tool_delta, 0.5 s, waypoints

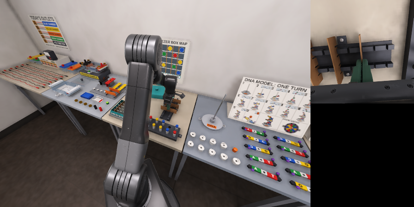R 99 592 611, 1 100 0, -41 0 -91, 1. Base. Camera 1443, 0 67 74, 100 0 0

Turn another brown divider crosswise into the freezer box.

R472512444501500483499 B500500500
